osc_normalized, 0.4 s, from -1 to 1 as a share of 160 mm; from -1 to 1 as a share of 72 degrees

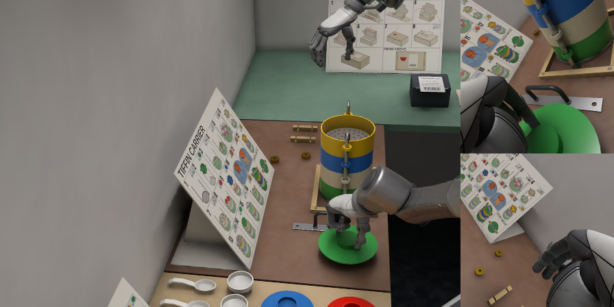R 607 -285 264, 0 0 -100, 90 43 0, 71, tips 12 8 134, 25 95 135, 7 95 135, -11 95 131. L 543 255 54, 1 -1 -100, -71 70 -1, 30, tips 13 -17 134, 16 -80 135, 7 -47 74, -11 -44 65. Base. Camera 539 1319 950, 21 -82 -53, -98 -20 -7

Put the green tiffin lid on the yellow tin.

[0.000, 0.000, 0.000, 0.000, 0.000, 0.000, -0.37, 0.000, 0.000, 0.000, 0.000, 0.000, 0.000, 0.000, 0.000, 0.000, 0.000, 0.000, 0.000, 0.038, -0.111, 0.548, 0.001, 0.003, 0.066, 0.71, 0.000, 0.000, 0.000, 0.000, 0.000, 0.000, 0.000, -0.001, -0.028, 0.000, -0.008, -0.018, 0.000, 0.000, 0.000]
